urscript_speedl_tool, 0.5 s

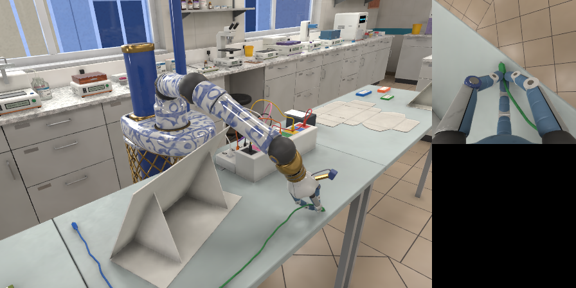R 285 554 707, 49 85 16, -58 46 -67, 3, tips 0 -10 147, 7 6 148, -8 5 147. Base. Camera 593, -2 42 91, 100 4 0

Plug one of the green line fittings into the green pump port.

speedl(in_tool([0.000, 0.000, 0.000, 0.00, 0.00, 0.00]), a=5)
rq_move(255)
set_thumb([0.000, -0.010, -0.001])
set_index([0.012, -0.003, 0.000])
set_middle([0.005, -0.008, -0.004])
set_base([0.000, 0.000, 0.000])
